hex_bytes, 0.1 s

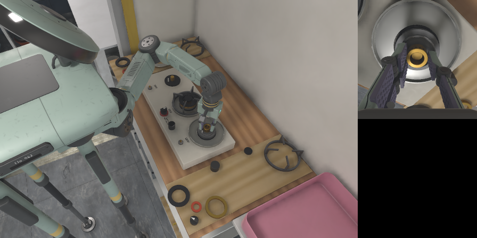R 114 847 622, 0 100 0, 88 0 -47, 31. Base. Camera 1763, -1 79 61, 100 1 0

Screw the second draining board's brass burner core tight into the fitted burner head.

8008008008007FEAA3FFF800800800
